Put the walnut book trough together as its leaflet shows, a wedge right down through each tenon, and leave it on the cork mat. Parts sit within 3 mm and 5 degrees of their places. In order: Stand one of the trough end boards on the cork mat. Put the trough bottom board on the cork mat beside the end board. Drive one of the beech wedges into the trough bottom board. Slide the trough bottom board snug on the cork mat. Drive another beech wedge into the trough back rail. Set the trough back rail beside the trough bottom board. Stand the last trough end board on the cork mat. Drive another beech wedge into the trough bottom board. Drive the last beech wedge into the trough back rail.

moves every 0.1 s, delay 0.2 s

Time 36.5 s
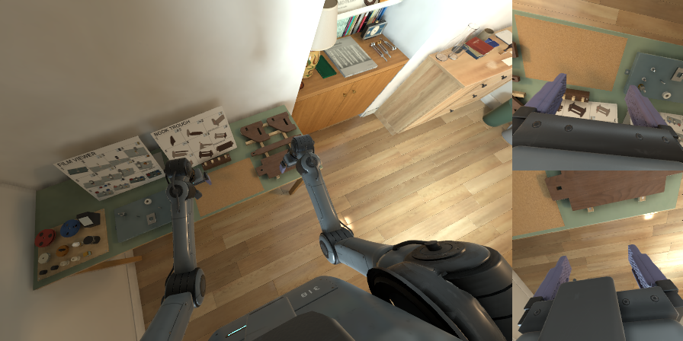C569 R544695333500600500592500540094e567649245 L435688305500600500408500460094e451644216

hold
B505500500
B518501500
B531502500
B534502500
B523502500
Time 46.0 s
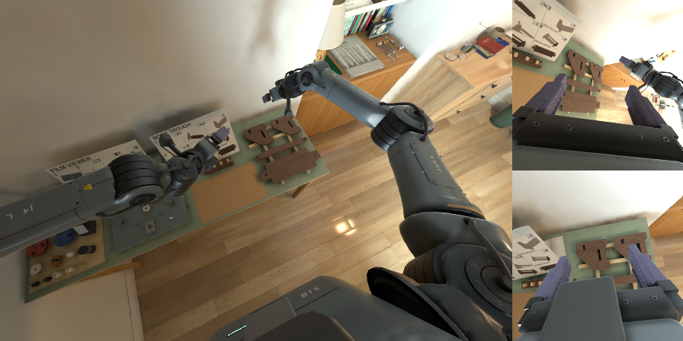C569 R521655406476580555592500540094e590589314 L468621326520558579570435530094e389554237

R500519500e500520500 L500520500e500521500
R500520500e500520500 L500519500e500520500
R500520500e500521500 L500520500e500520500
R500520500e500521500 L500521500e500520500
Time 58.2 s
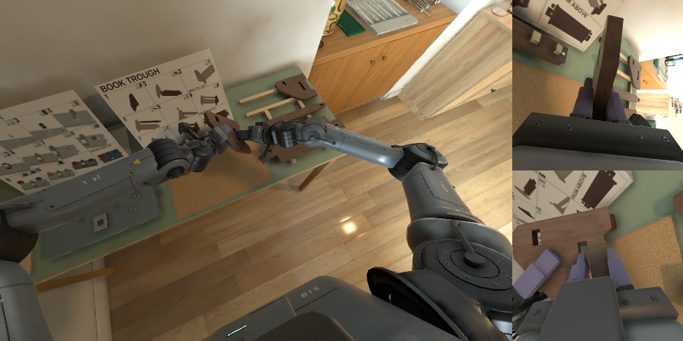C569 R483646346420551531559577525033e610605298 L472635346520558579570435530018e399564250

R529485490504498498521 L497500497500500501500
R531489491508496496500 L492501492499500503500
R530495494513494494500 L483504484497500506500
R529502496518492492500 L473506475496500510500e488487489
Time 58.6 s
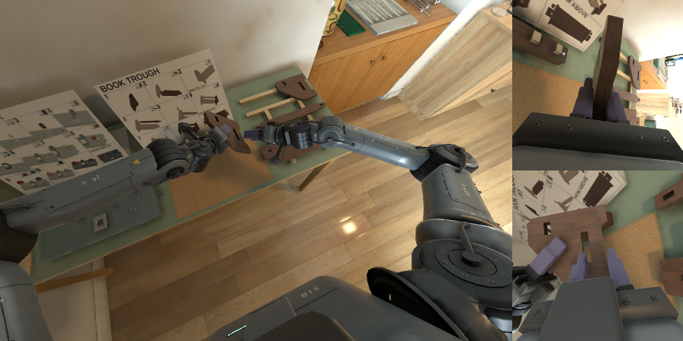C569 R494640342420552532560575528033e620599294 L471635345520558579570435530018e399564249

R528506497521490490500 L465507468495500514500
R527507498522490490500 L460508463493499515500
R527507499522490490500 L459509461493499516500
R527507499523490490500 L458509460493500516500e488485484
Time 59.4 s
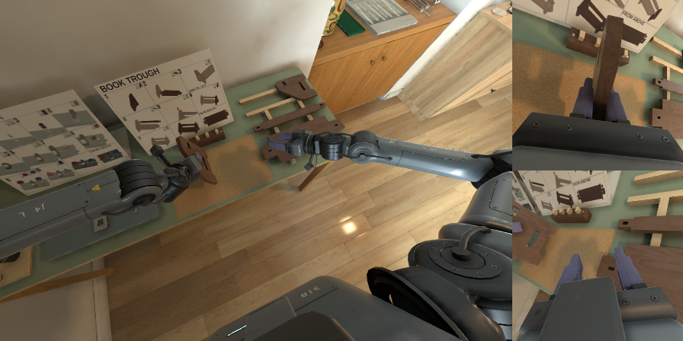C569 R521643339425550543558521579054e639581280 L440642315491574567589476538018e387552234

R527506499523490490500 L469506471495499512500
R527507498523490490500 L479504480496500509500
R527506498523490490500 L488502489497500505500
R527506499523490490500
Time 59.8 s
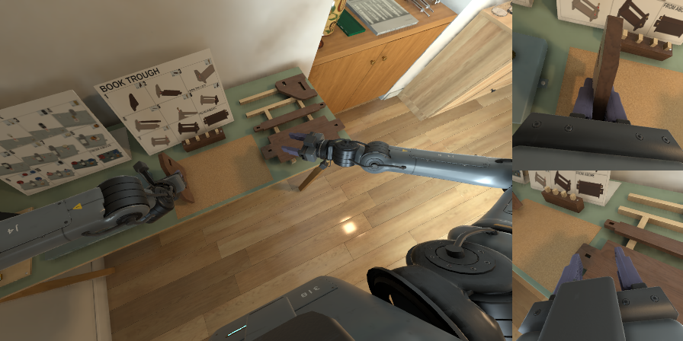C569 R533646339425546548546483587054e643573276 L425644301477576560592497540018e384550229

R526507499523490490500
R526506498522490489500
R526506498522491489500
R527506498523491490500
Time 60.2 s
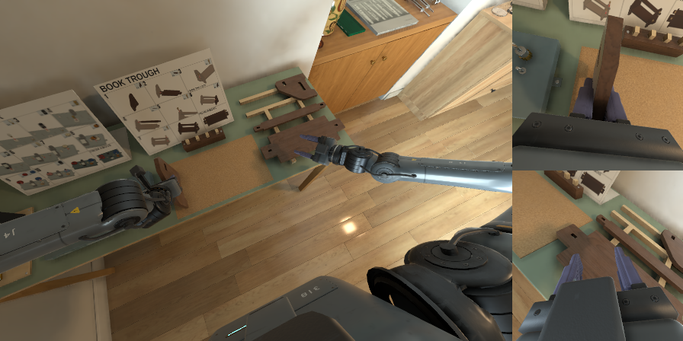C569 R545649338424540551527447581054e645568273 L423645299474577559592500540018e384550229

R526506497523490490500
R526506498522490490500
R525506498521490490500
R523506498520491491500
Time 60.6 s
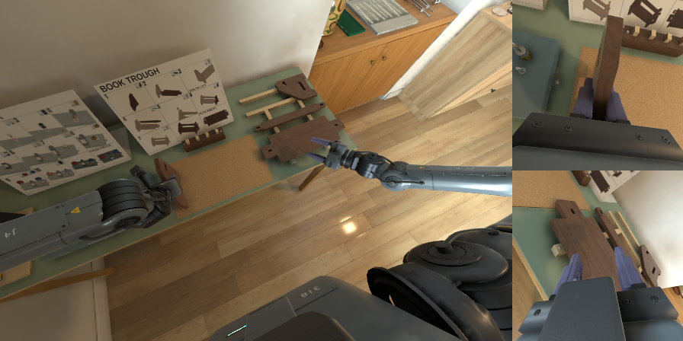C569 R555651337423535553508422563054e646566272 L423645299474577559592500540018e384550229

R519505498516493493500
R512503498511495495500
R506501500506498497500
R503501500
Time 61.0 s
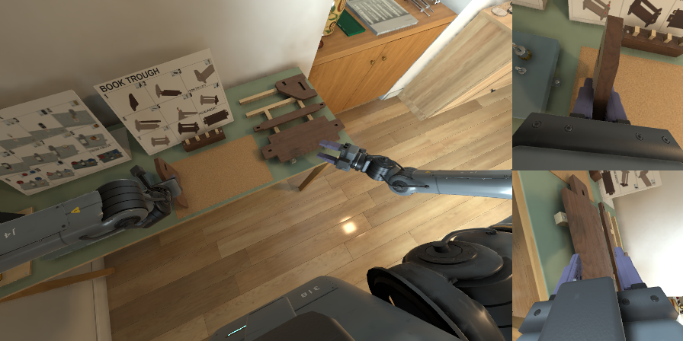C569 R566654336420530552488407535054e646566271 L423645299474577559592500540018e384550229

R501500500501500500500
hold
R499500500
R499502501501500501500 L499500500
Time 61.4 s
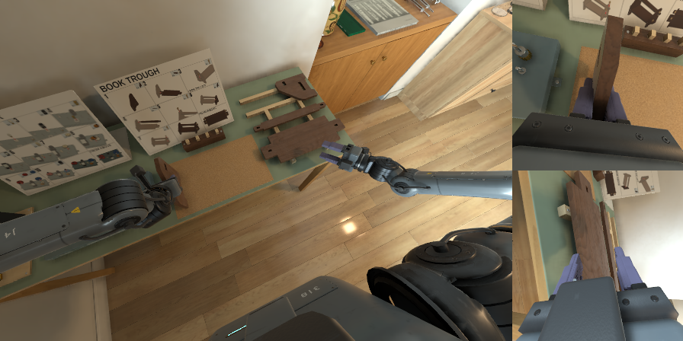C569 R567654336420529552486406531054e646566271 L423645299474577559592500540018e384550229

R500506502504500502500 L499502500
R499510504508500504500 L500504500
R498514506511500506500 L500506500
R495516507511500505500 L500507500e497512499
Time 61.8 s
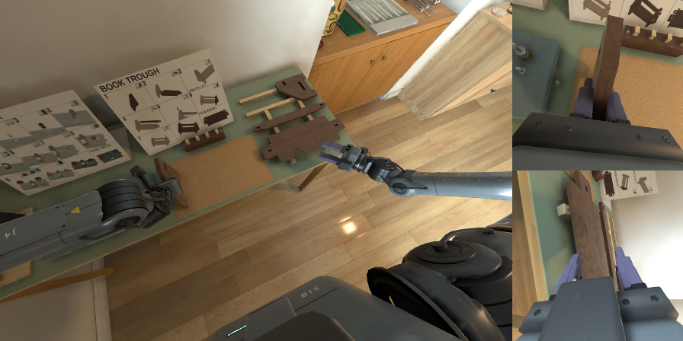C569 R567655336419526553488405529054e646569272 L423645299474577559592500540018e384550229

R492514508509500504500 L500508500e496515498
R489510509506500502500 L500506500e497510497
R488506510 L500504500
R488503509 L500502500
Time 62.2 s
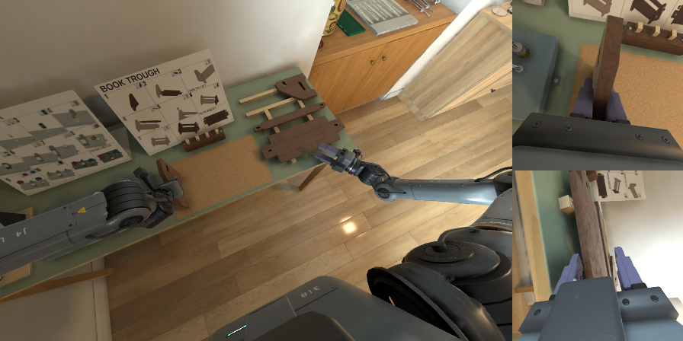C569 R565661339418512555495401514054e643585273 L423649299474577559592500540018e383554229

R490502508 L500502500
R492501506
R494501504
R497500502
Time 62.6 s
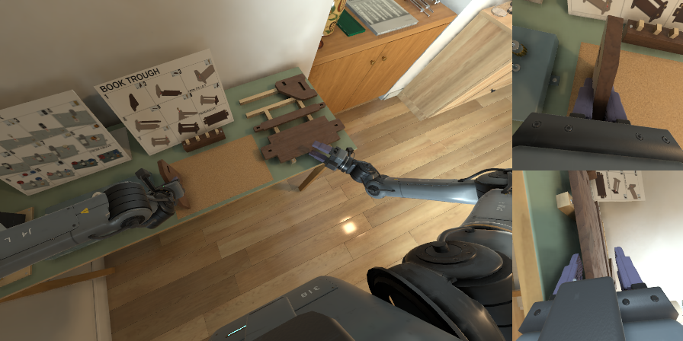C569 R560663343418510556495401511054e640590274 L423650299474577559592500540018e383556229

hold
hold
hold
R500500500500500501460
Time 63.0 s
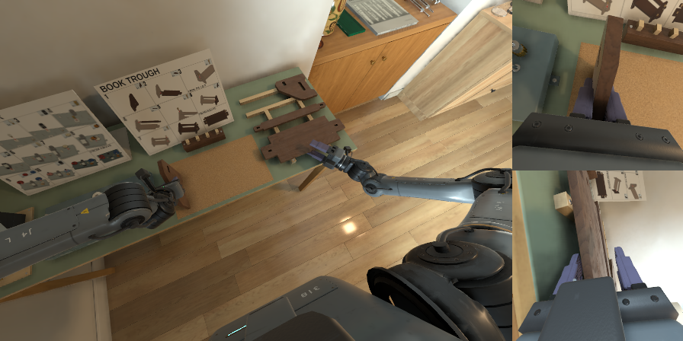C569 R559663344418510556495401511054e640591274 L423650299474577559592500540018e383556229

R500500500500500501460
R500500500500500500460
hold
hold
R500499501500500500460
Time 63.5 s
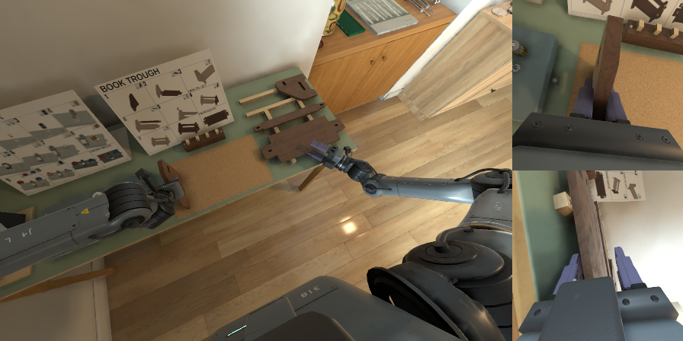C569 R559663344418510556496401512047e640591274 L423650299474577559592500540018e383556229

R500499501
hold
hold
hold
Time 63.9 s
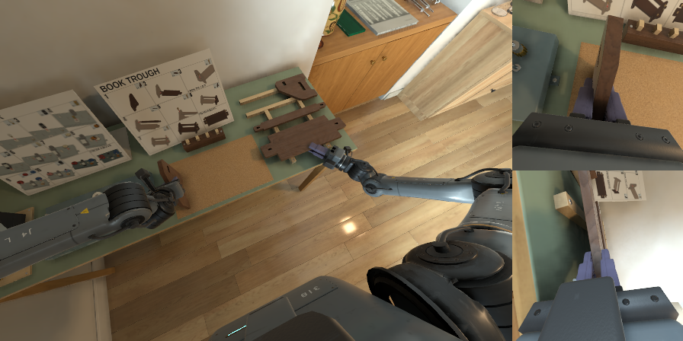C569 R559664344418510556496401512014e640591274 L423650299474577559592500540018e383556229

R500500500
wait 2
R499497500501500501500
R498493499502500501500
R491489496504500502500
R482488492506500503500
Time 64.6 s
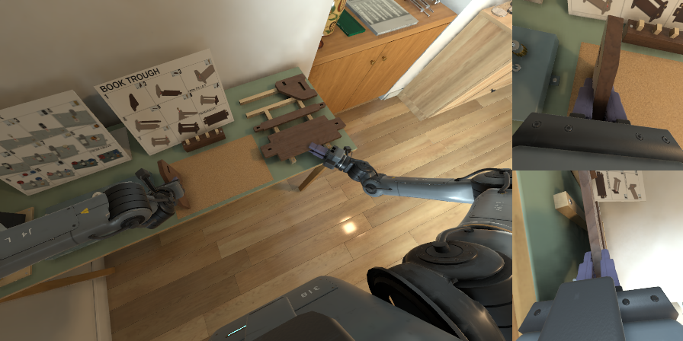C569 R558663344418510556496401511014e640591274 L423650299474577559592500540018e383556229

R470490486507500504500e494511503
R461492481506500503500
R455495478505500503500
R454497476504500502500
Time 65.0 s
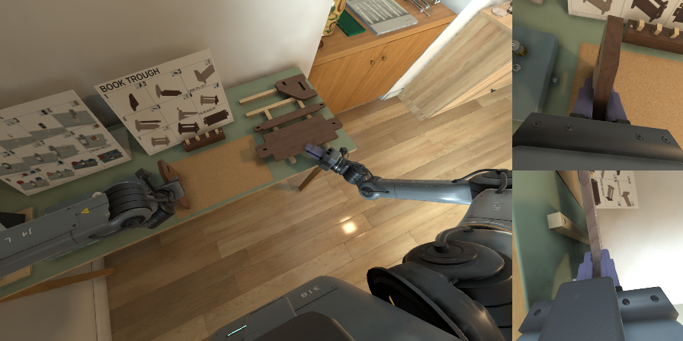C569 R551660340418504557498400505014e639592275 L423650299474577559592500540018e383556229

R454498475
R454499476
R453500476
R453499475e480527503
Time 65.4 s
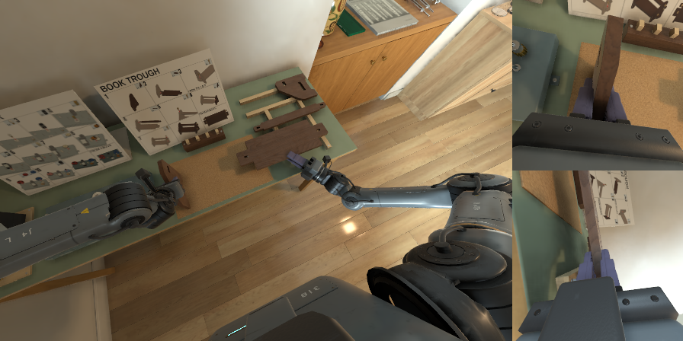C569 R528658328418500557500400500014e633604275 L423650299474577559592500540018e383556229

R454499475
R454499476
R454499476
R455499477
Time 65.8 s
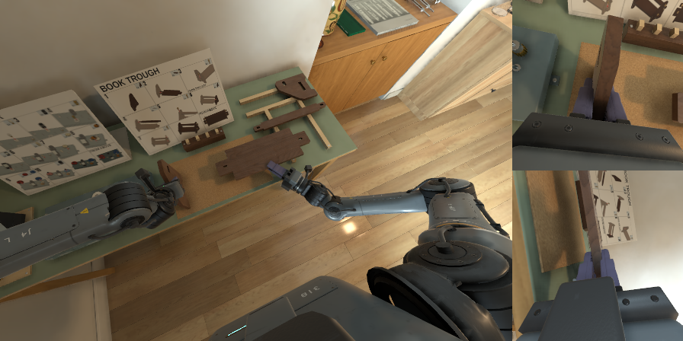C569 R508658317418500557500400500014e624616275 L423650299474577559592500540018e383556229

R460501480
R465502483
R471502486e476517498
R478502490
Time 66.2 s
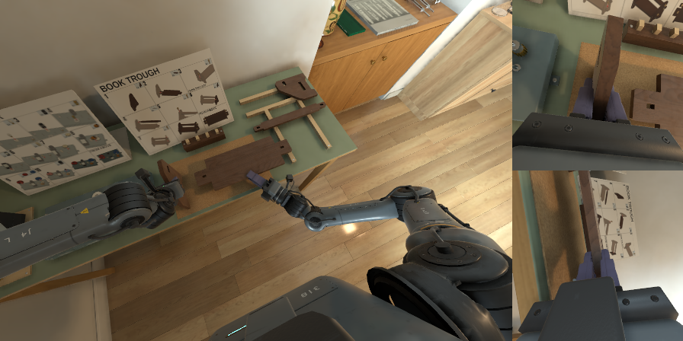C569 R489659308418500557500400500014e612628273 L423650299474577559592500540018e383556229

R485501494
R491501496
R496500499502500501500
hold
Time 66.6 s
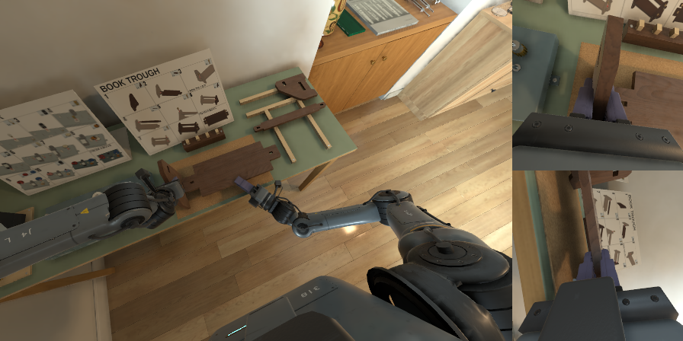C569 R480660304418500557500400501014e606631272 L423650299474577559592500540018e383556229

hold
hold
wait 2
R498499500
R497500499501499500500
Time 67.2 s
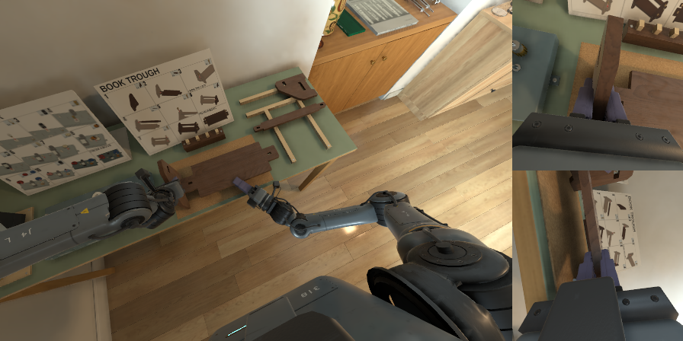C569 R479660303418499557501400500014e605632272 L423650299474577559592500540018e383556229

R496499499
R497499500
R497499499501500501500
R497499499
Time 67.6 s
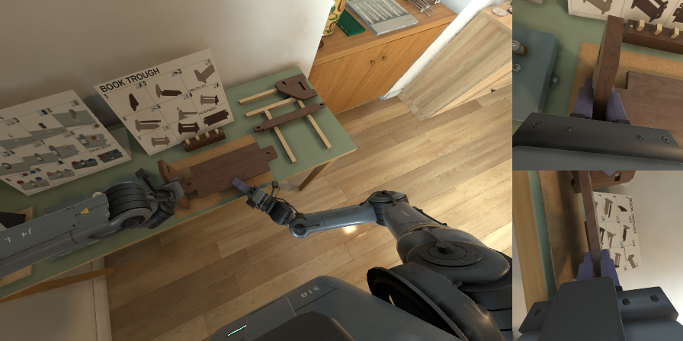C569 R478661303417500556500400500014e604632272 L423650299474577559592500540018e383556229

R496499499
R495499499
R495499498
R495499498
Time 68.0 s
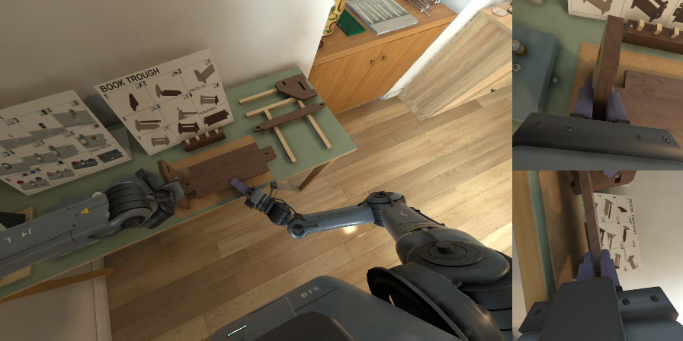C569 R476661302417500556500400500014e603633272 L423650299474577559592500540018e383556229

R495499498
R495499498
R495498498
R495498497
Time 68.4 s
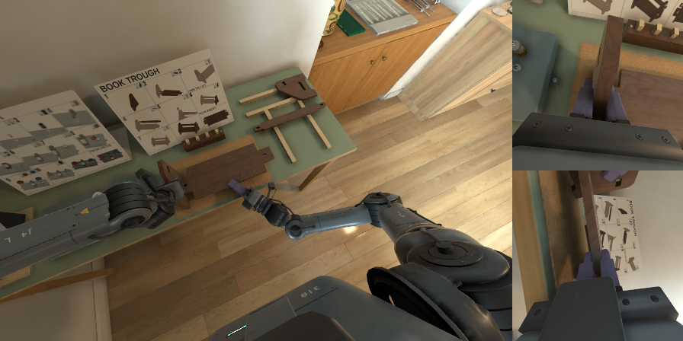C569 R474661301417500556500400500014e601635271 L423650299474577559592500540018e383556229

R495499498
R495499498
R495499498
R494499498
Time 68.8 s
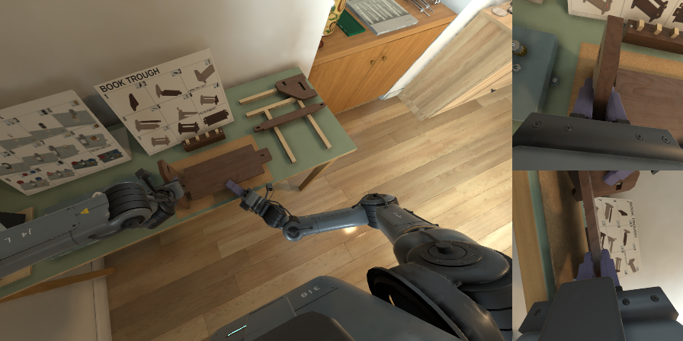C569 R472661300417500556500400500014e599636271 L423650299474577559592500540018e383556229

R494499498
R495498498
R495498498
R495499498
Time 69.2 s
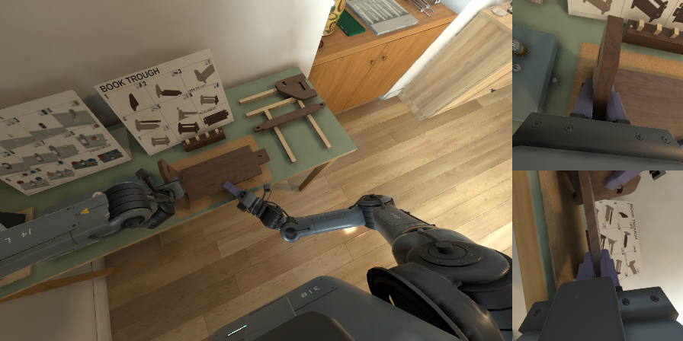C569 R470661299417500556500400500014e597637270 L423650299474577559592500540018e383556229

R495499498
R495499498
R495499498
R495499498
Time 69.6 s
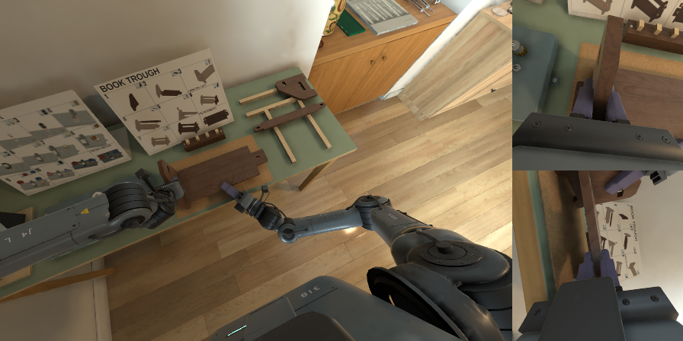C569 R467661298417500556500400500014e595638270 L423650299474577559592500540018e383556229

R495499498
R496499498
hold
R500499500
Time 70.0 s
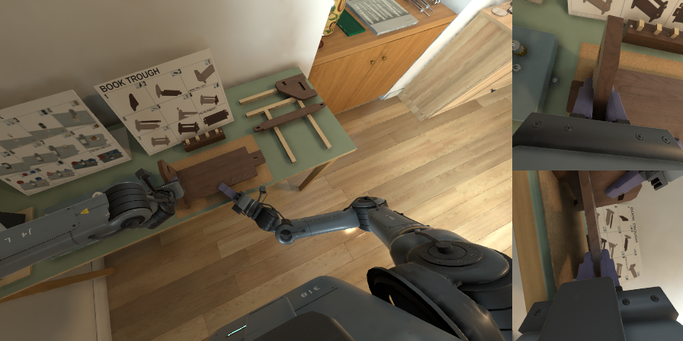C569 R465661297417500556500400500014e593639269 L423650299474577559592500540018e383556229

hold
hold
L500500500500500500518
hold
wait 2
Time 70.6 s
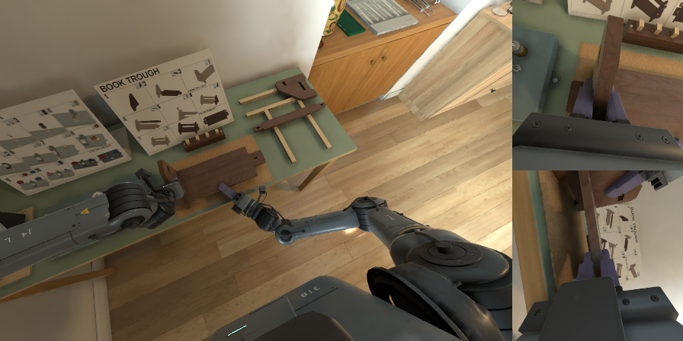C569 R465661297417500556500400500014e593639269 L423650299474577559592500540021e383556229

hold
L500500501
L500499500
L501496497
L503490493
L505481489
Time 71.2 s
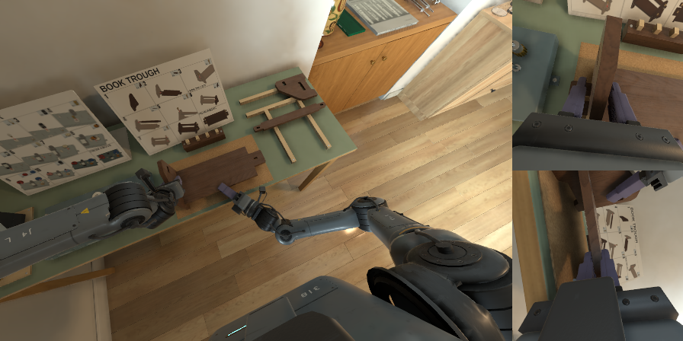C569 R465661297417500556500400500014e593639269 L423650299474577559592500540036e383556229

L507471484
L509463480500499500500
L508462484499497498500e505470497
L505466493498494495500e506470496
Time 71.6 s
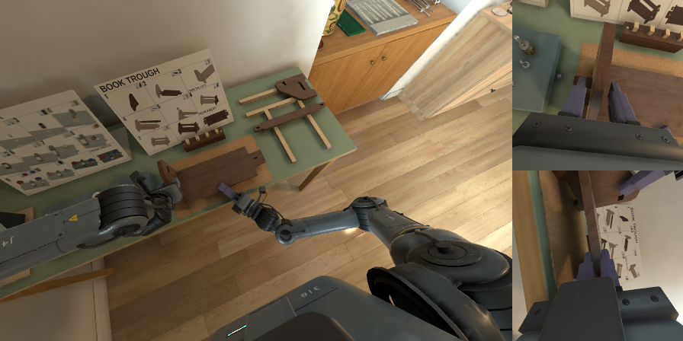C569 R465661297417500556500400500014e593639269 L425642294475577559592500540036e383551227

L501474507496490491497e504480496
L497485522494485487500
L494492532493482484500
L493495536493480483500
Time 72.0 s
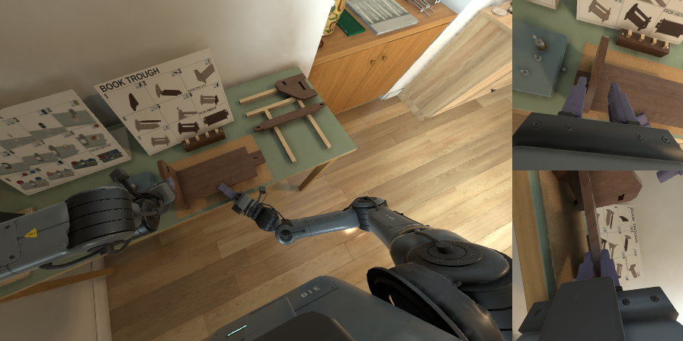C569 R465661297417500556500400500014e593639269 L428627291476580554588494548036e384540225

L493496537494480483500
L493497538494480483500
L493498537493480482500
L494500537493480482500e512507520
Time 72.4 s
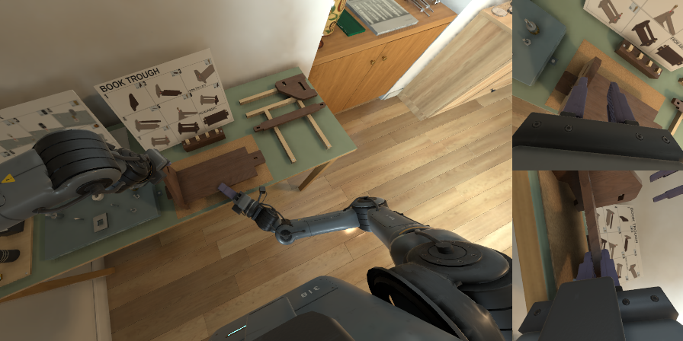C569 R465661297417500556500400500014e593639269 L425625306483591539566481572033e387541229

L496505534494479483500e514509522
L497512530494479483500e513514521
L498518528493480482500
L499522527493480482500
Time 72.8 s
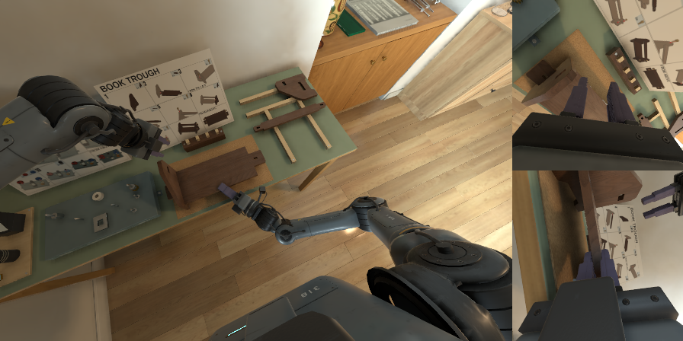C569 R465661297417500556500400500014e593639269 L422625322499597526534476591033e392544239

L500523526494479483500
L500523526494479483500
L500523525494480483500
L500524525494481484500
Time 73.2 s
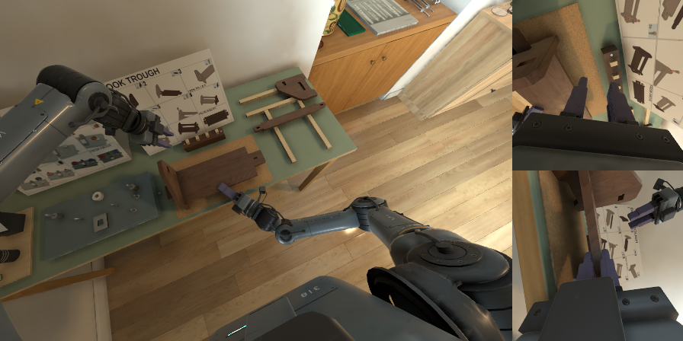C569 R465661297417500556500400500014e593639269 L422636335521596518493483598033e401557251

L499524522494483486500
L499524517496487489500
L499519511498492494500
L498513505499496498500
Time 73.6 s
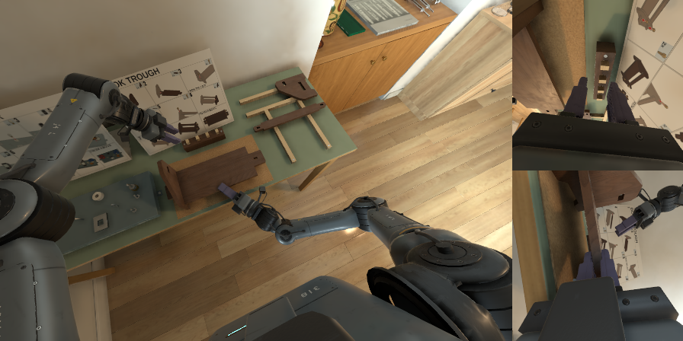C569 R465661297417500556500400500014e593639269 L423646345539590517465498594033e418569262

L498507503
hold
hold
L499500500
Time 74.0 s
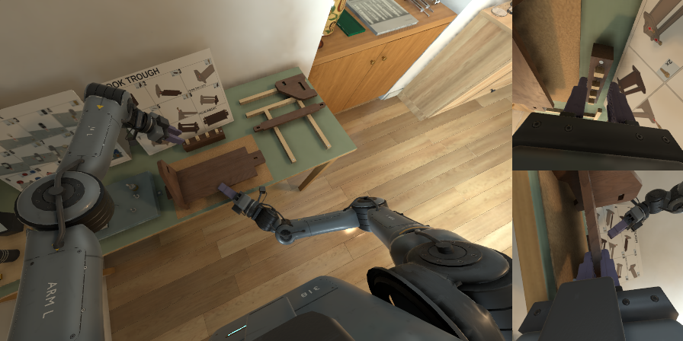C569 R465661297417500556500400500014e593639269 L422651347542589518460500592033e422572264

hold
hold
L500502500
L501505501
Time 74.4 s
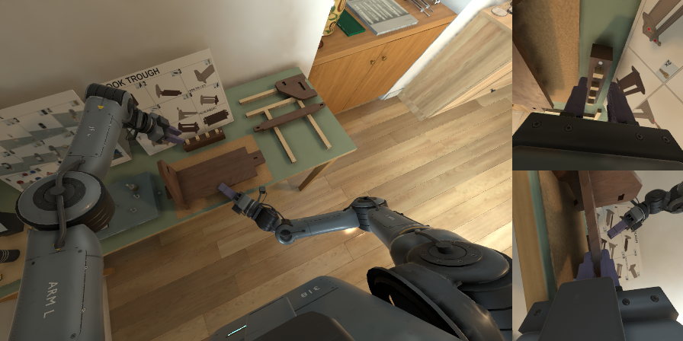C569 R465661297417500556500400500014e593639269 L422652347541589518460500592033e422572264

L502510501
L502514501501501500500
L501515501
L501514502
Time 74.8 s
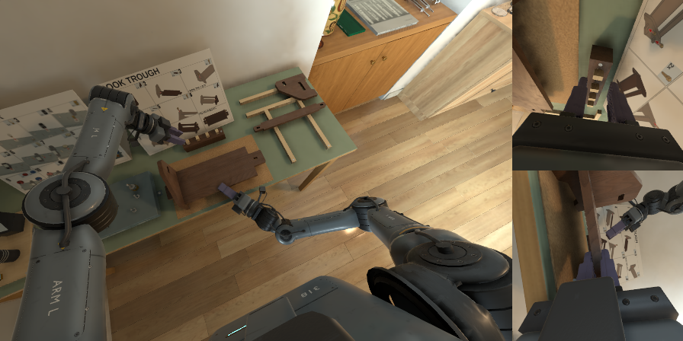C569 R465661297417500556500400500014e593639269 L423655347541589518460500592033e423575264

L502513501
L501510501500500501500
L499506501
L499504500
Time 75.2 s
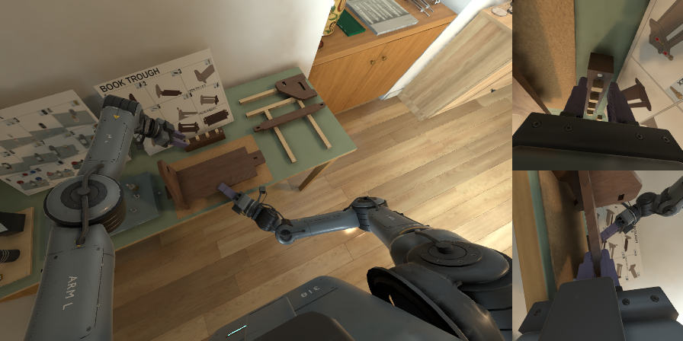C569 R465661297417500556500400500014e593639269 L424660347542589518461500592033e425578264

L500502500
hold
hold
L500501500500500500467
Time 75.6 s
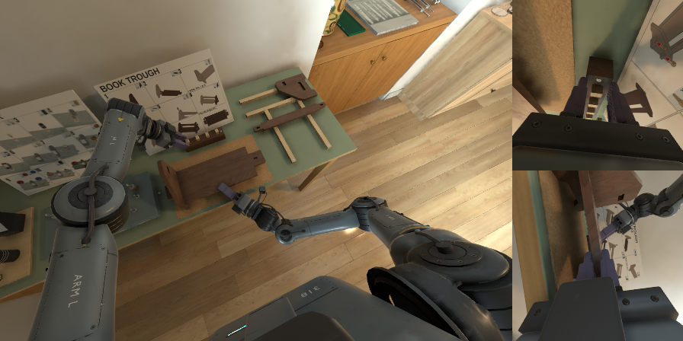C569 R465661297417500556500400500014e593639269 L423662347541589518461499592033e426579264

hold
hold
hold
hold
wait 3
